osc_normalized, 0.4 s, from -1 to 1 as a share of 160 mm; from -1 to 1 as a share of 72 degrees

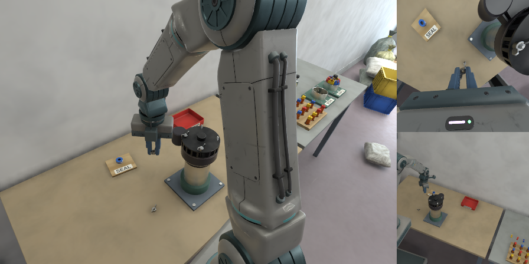R 461 -111 1009, 0 0 -100, -75 -67 0, 12. Base. Camera 65 210 1529, 45 -61 -65, -75 -66 10

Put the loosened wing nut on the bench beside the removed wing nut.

[0.038, 0.159, -0.521, -0.004, -0.002, -0.151, 0.98, 0.000, 0.000, 0.000]
